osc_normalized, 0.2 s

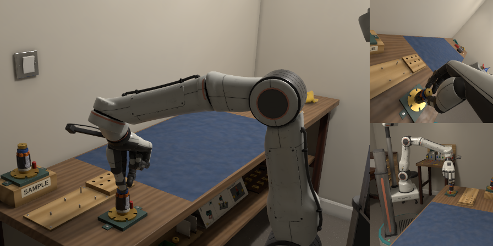R 447 -360 118, -1 -2 -100, -31 -95 2, 13, tips 14 48 175, 34 85 177, 8 81 176, -14 60 79, -31 59 72. Base. Camera 380 789 703, -9 -94 -33, -100 8 3

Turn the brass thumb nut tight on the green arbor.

[-0.003, -0.001, 0.000, 0.002, 0.001, -0.493, 0.99, 0.010, 0.002, -0.002, -0.004, -0.008, -0.004, 0.000, 0.000, 0.000, 0.000, 0.000, 0.000, 0.000, 0.000, 0.000, 0.000, 0.000, 0.000]
